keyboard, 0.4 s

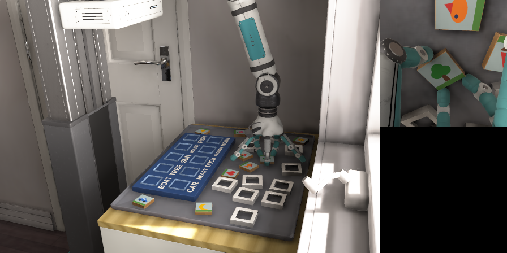R 219 591 1161, 0 100 0, 15 0 99, 52, tips 0 -34 147, 109 -35 133, 20 27 146, -20 27 146, -111 -36 131. Camera 612, -2 37 93, 100 6 0

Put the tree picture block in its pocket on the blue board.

> d1 x20 thumb 0 4 -1 index -1 0 1 middle 0 -1 0 ring 1 -2 -1 little 1 0 1
